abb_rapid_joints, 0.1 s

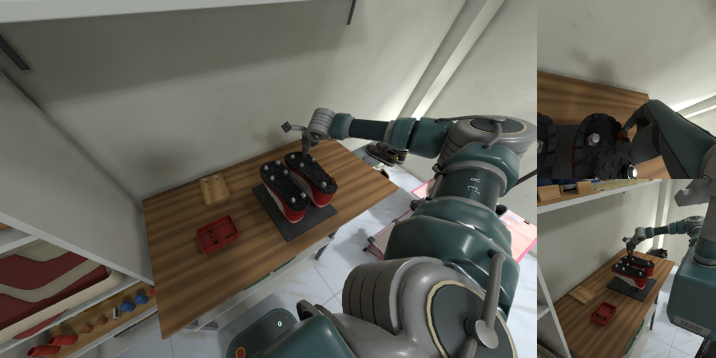R joints 104 79 -119 100 -126 57 -110, 537 -457 191, 0 0 -100, 82 -57 0, 7, tips 17 31 125, 16 62 125, 7 45 63, -10 42 56, -22 42 51. Torso joints 720. Base. Head -30 49. Camera 120 -45 678, 57 -33 -76, -50 -87 0
MoveAbsJ [104.0,78.6,-118.6,99.7,-125.7,57.4,-110.1], vmax, fine, tool0;
g_MoveTo 7.2;
Set_thumb [16.8,31.2,124.6];
Set_index [15.9,61.8,125.2];
Set_middle [6.9,45.0,62.7];
Set_ring [-10.3,42.4,55.9];
Set_little [-21.9,41.5,50.8];
Set_torso [720.2];
Set_base [0.0,0.0,0.0];
Set_head [-30.1,49.0];

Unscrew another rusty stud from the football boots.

MoveAbsJ [104.3,70.6,-120.3,97.6,-126.3,74.1,-82.5], vmax, fine, tool0;
g_MoveTo 11.2;
Set_thumb [16.2,27.6,124.6];
Set_index [15.4,65.3,125.2];
Set_middle [6.9,44.6,64.7];
Set_ring [-10.4,42.5,57.4];
Set_little [-21.7,41.0,52.2];
